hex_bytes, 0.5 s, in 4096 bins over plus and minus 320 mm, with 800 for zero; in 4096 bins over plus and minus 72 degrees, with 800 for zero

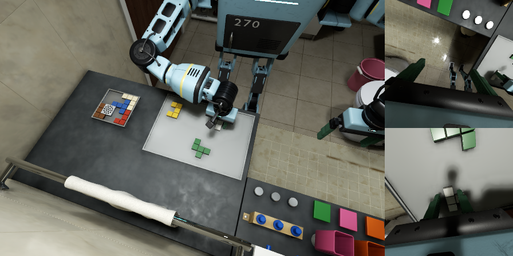R 93 760 392, -1 100 0, -93 -1 37, 40. L 423 551 231, 0 100 0, -98 0 21, 110. Base. Camera 803, -2 90 44, 100 2 0

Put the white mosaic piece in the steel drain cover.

80B806878809809803A3A800800800800800800000800800800
